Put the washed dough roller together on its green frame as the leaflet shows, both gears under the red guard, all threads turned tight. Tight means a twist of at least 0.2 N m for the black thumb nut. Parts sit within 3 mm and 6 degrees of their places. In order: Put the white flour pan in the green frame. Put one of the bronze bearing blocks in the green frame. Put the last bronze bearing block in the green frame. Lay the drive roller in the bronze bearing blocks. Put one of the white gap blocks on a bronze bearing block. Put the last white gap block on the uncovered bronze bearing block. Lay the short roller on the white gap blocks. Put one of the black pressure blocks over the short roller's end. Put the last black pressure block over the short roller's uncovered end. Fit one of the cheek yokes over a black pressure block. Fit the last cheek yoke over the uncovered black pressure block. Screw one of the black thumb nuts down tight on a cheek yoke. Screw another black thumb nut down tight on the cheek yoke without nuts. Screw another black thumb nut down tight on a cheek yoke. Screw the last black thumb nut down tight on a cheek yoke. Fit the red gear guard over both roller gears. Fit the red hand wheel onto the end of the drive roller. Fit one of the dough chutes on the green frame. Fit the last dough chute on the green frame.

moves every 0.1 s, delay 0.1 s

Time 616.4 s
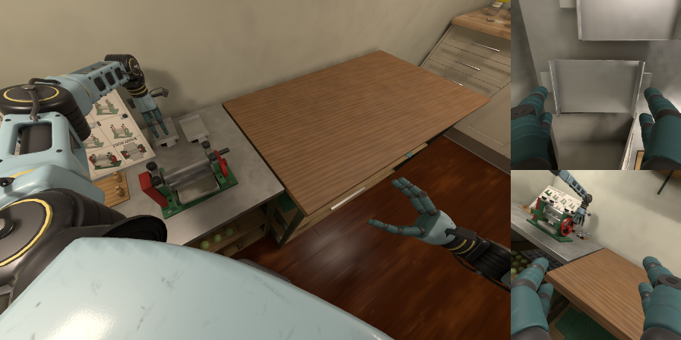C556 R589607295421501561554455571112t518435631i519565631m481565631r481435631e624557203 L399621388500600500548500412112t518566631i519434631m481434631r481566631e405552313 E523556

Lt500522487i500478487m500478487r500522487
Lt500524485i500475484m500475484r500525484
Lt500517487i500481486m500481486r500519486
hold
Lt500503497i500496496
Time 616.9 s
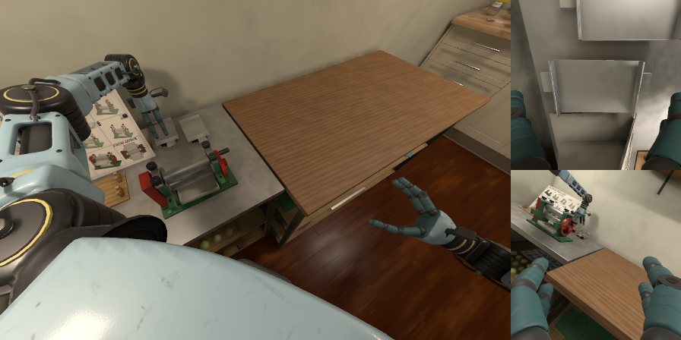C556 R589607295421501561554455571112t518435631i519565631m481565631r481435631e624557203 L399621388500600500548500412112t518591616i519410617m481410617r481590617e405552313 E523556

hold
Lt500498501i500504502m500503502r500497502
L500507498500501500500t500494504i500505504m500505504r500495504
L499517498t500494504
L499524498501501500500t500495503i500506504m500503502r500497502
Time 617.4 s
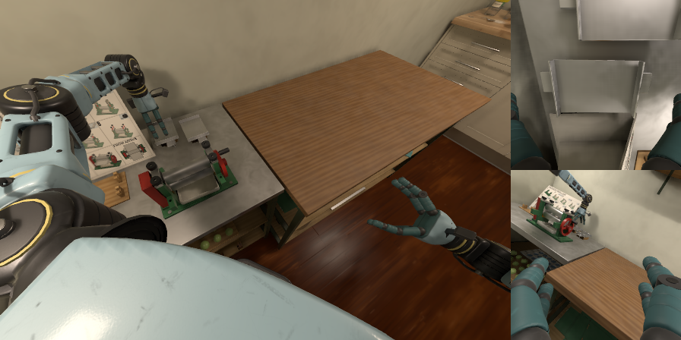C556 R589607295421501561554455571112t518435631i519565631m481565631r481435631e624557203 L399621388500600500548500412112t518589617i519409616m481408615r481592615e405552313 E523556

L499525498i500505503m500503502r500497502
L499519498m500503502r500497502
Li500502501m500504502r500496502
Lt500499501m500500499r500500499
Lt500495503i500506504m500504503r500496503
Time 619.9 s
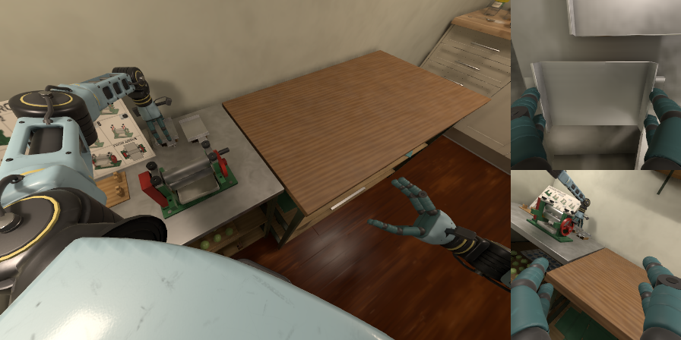C556 R589607295421501561554455571112t518435631i519565631m481565631r481435631e624558203 L399629388500600500547500412112t519570628i519427628m481428627r481570628e406555314 E523556

Re500500500 L500434498500497500500e492475494
L502421496500494500500r500442503
L503415496500492500500
L503412495500490500500
L503413495499488500500
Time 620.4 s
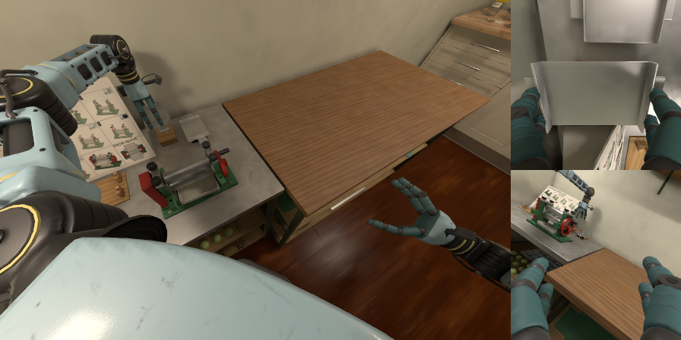C556 R589607295421501561554455571112t518435631i519565631m481565631r481435631e624558203 L399605388500600501551500414112t519570628i519427628m481428627r481570628e403547311 E523556

L504420494499485500500
L505432492499481500500
L507452490499473500500
L509472488499466500500
L510489486499460501500
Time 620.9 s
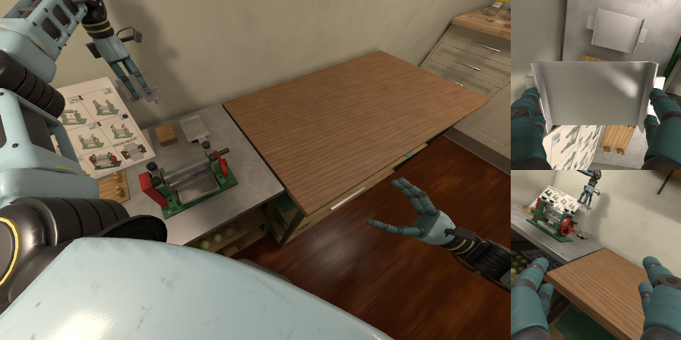C556 R589608295421501561554455571112t518435631i519565631m481565631r481435631e624558203 L400577386501600501566500425112t519570628i519427628m481428627r481570628e404538311 E523556

L511500485500456501500
L512506485500453500500
L513508485500452499500i500566502m500562503r500443503e487505488
L513510484500451499500
L512511484500451499500
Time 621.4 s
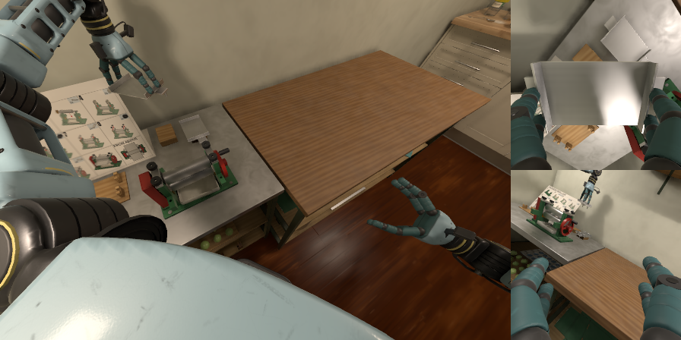C556 R589608295421501561554455571112t518435631i519565631m481565631r481435631e624558203 L405575381499600500598501479112t519570628i519427628m481428627r481570628e400539307 E523556

L512511484500451500500
L512511484500451500500
L512511485500451500500
L512511485500451499500
L513511485500451499500
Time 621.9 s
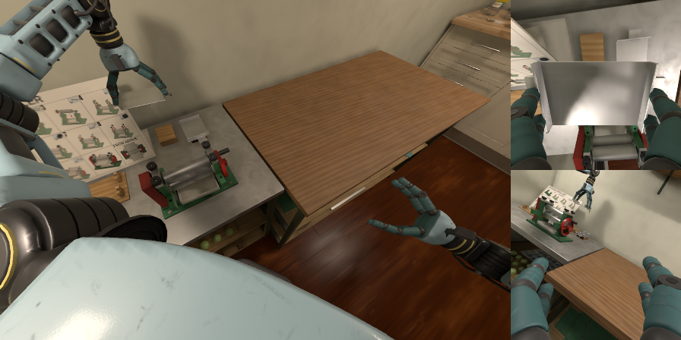C556 R589607295421501561554455571112t518435631i519565631m481565631r481435631e624558203 L410580375499600500589501545112t519570628i519427628m481428627r481570628e395542302 E523556

L513511484500451499500
L512511484499451499500t500458506r500444503
L512511484499451499500
L512511485500451500500
L513511485500452500500
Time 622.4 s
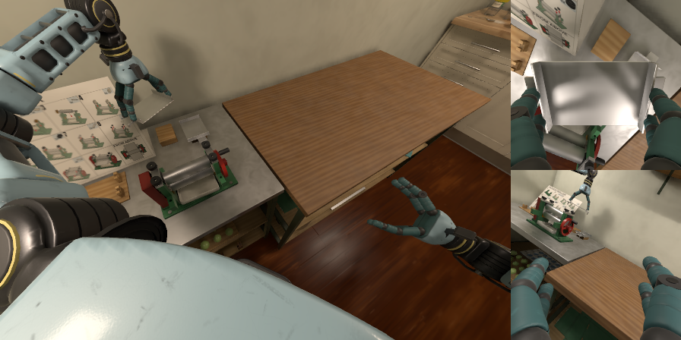C556 R589607295421501561554455571112t518435631i519565631m481565631r481435631e624558203 L415585370500600500541500591112t519570628i519427628m481428627r481570628e392546298 E523556

L512511485500452500500
L512511485500451499500
L512511484499451499500
L512511484499451499500
L512511485499451500500
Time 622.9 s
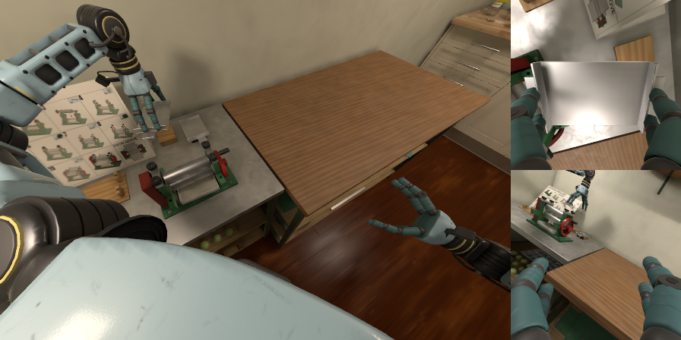C556 R589607295421501561554455571112t518435631i519565631m481565631r481435631e624558203 L420590364500600500476500597112t519570628i519427628m481428627r481570628e389548295 E523556

L512511485500451500500m500563503r500445504
L512511485500451500500
L512511485500452500500
L512511485500451499500
L512512485500451499500
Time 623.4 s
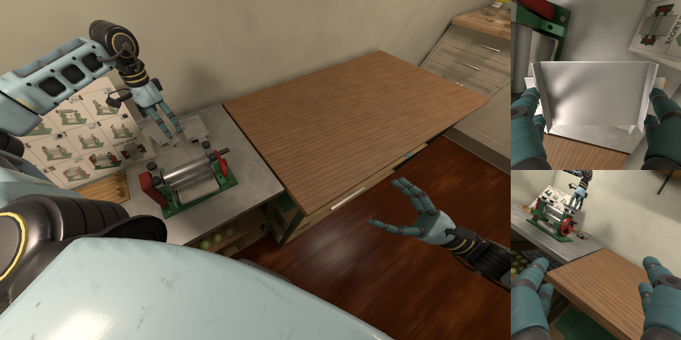C556 R589607295421501561554455571112t518435631i519565631m481565631r481435631e624558203 L424594359500600500424500565112t519570628i519427628m481428627r481570628e387550292 E523556

L512512484500451499500
L512511485499452499500
L512511485499452500500
L512510485499453500500
L512511484500458500500
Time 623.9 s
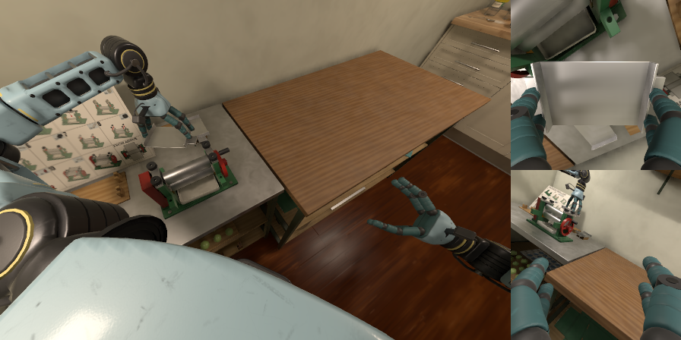C556 R589607295421501561554455571112t518435631i519565631m481565631r481435631e624558203 L429599353500600500400500497112t519570628i519427628m481428627r481570628e386551290 E523556

Re499500501 L512511483500464499500e498506495
L512512480500474499500i500567502r500446504e497506493
L513511478500484499500e497506492
L513511478e498504494
L511510480500497500500e499504495
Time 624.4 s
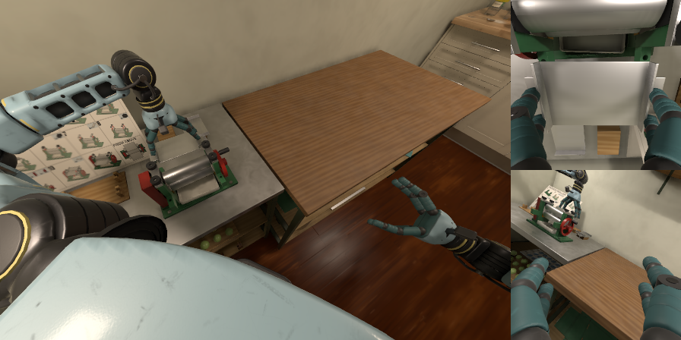C556 R589607295421501561554455571112t518435631i519565631m481565631r481435631e624557203 L434604347500600500412500453112t519570628i519427628m481428627r481570628e385552288 E523556

L507507486e500504496
L504503492
hold
hold
hold
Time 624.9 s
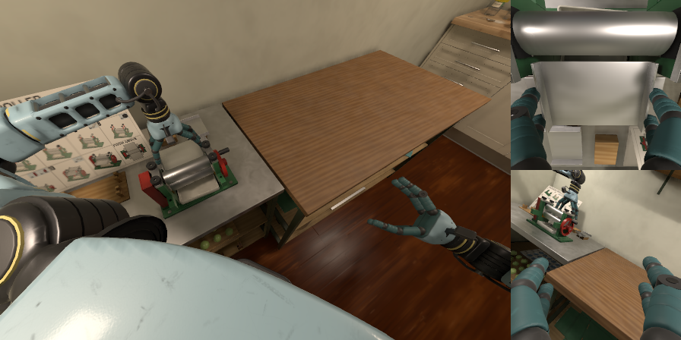C556 R589607295421501561554455571112t518435631i519565631m481565631r481435631e624557203 L437607342500600500413500450112t519570628i519427628m481428627r481570628e384553286 E523556

hold
Lr500447504
hold
hold
L499499499
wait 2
L499500498
L500501497
L500502497
L500502497
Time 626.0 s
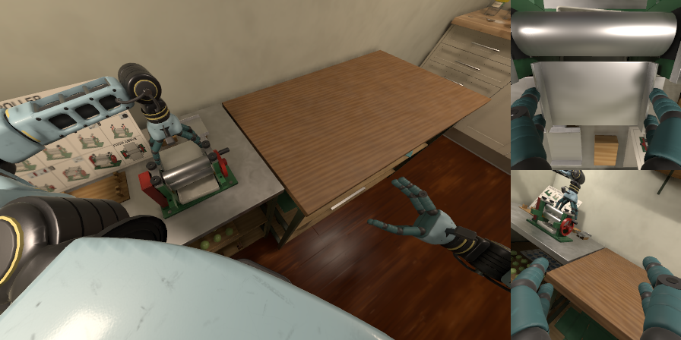C556 R589607295421501561554455571112t518435631i519565631m481565631r481435631e624557203 L437607341500600500413500450112t519570628i519428628m481428627r481570628e384554286 E523556

L500503498t500457506i500568502r500448505
L500503499
L500503499
L499503499
L499503499
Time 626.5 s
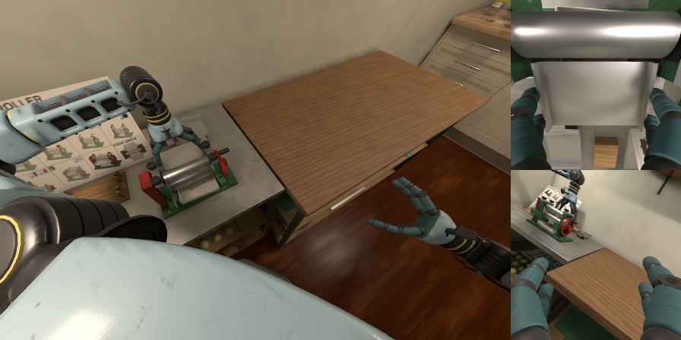C556 R589607295421501561554455571112t518435631i519565631m481565631r481435631e624557203 L437609341500600500413500450112t519570628i519428628m481428627r481570628e384554286 E523556

hold
hold
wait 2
L500503498r500449505
L500506498
L500506498
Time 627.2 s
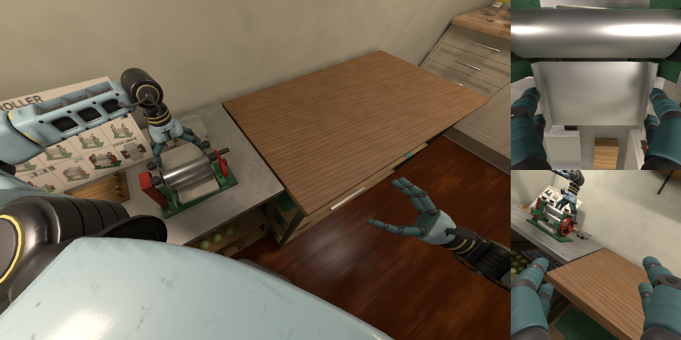C556 R589607295421501561554455571112t518435631i519565631m481565631r481435631e624557203 L437610341500600500413500450112t519570628i519428628m481428627r481570628e384554285 E523556

hold
hold
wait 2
L499500499
L499502499
L499503499
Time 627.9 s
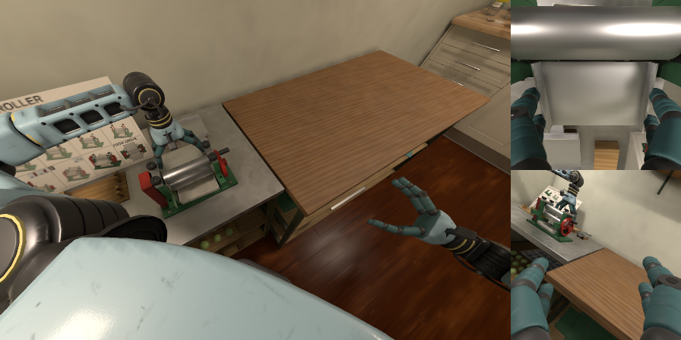C556 R589607295421501561554455571112t518435631i519565631m481565631r481435631e624557203 L437612341500600500413500451112t519570628i519428628m481428627r481570628e384554285 E523556

L500503499
L500503499m500564503r500450505
L500503499
hold
L500499499
hold
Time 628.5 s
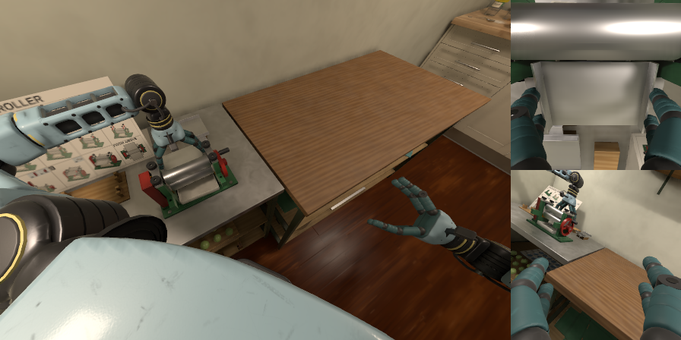C556 R589607295421501561554455571112t518435631i519565631m481565631r481435631e624557203 L437613341500600500413500451112t519570628i519427628m481428627r481570628e384554286 E523556

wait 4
Lt500472507i500546508m500542508r500468507
Lt500494502i500510504m500509504r500493503
Lt500502499i500498499m500498499r500502499
Lt500503498i500496498m500496498r500503498
Lt500506496i500493495m500494496r500506496
Lt500511493i500490492m500490493r500510493
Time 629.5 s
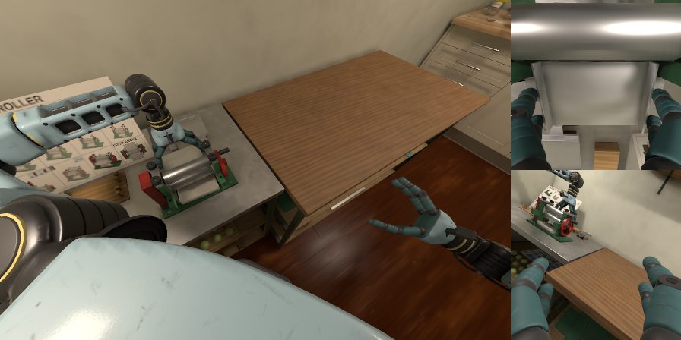C556 R589607295421501561554455571112t518435631i519565631m481565631r481435631e624557203 L437613341500600500413500450112t519573627i519425626m481425626r481573627e384554286 E523556

Lt500509494i500493494m500493495r500508494
Lt500505497i500497497m500496497
Lr500502499
hold
Li500499500
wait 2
L499487499t500502499i500498499m500498499r500502499
L499474500
